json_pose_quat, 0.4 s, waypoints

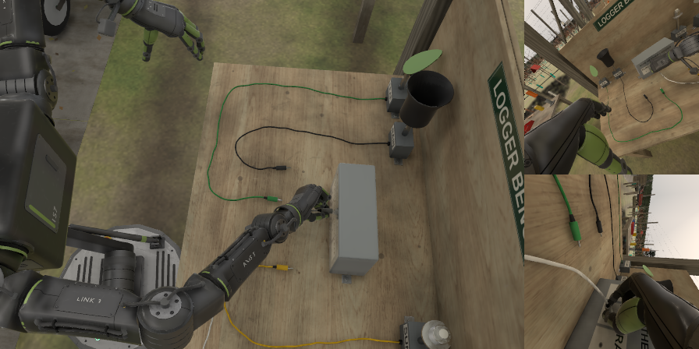R 700 -10 64, 74 -9 -66, 16 99 4, 0, tips 16 35 123, 17 56 125, 6 44 64, -10 42 56, -22 41 51. L 360 272 345, 0 0 -100, -100 0 0, 96, tips 15 12 123, 21 -106 124, 4 -106 125, -13 -107 122, -28 -104 102. Base. Camera 498 -407 1074, 4 45 -89, 100 -8 1
{"right": {"position": [0.700, -0.010, 0.064], "rotation": [0.412, 0.080, 0.908, -0.015], "gripper": 0.000, "thumb": [0.016, 0.035, 0.123], "index": [0.017, 0.056, 0.125], "middle": [0.006, 0.044, 0.064], "ring": [-0.010, 0.042, 0.056], "little": [-0.022, 0.041, 0.051]}, "left": {"position": [0.360, 0.272, 0.345], "rotation": [0.001, 0.708, -0.707, 0.001], "gripper": 0.096, "thumb": [0.015, 0.012, 0.123], "index": [0.021, -0.106, 0.124], "middle": [0.004, -0.106, 0.125], "ring": [-0.013, -0.107, 0.122], "little": [-0.028, -0.104, 0.102]}, "base": [0.000, 0.000, 0.000]}

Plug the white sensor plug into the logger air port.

{"right": {"position": [0.709, -0.017, 0.065], "rotation": [0.415, 0.082, 0.906, -0.019], "thumb": [0.019, 0.066, 0.109], "index": [0.022, 0.026, 0.108], "middle": [0.006, 0.045, 0.063], "ring": [-0.010, 0.043, 0.056]}, "left": {"rotation": [0.002, 0.708, -0.707, 0.000]}}
